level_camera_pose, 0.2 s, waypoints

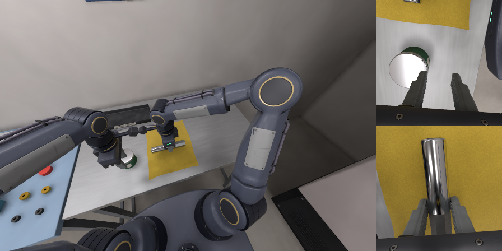R -87 519 308, 0 100 0, -28 0 96, 32. L -251 459 207, 0 100 0, 29 0 -96, 34. Base. Camera 578, 0 77 64, 100 0 0
R478630327500600500472500596032 L437615302500600500529500404034 B500500500

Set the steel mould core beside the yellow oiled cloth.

R478634327500600500472500596016 L441617301500600500529500404031
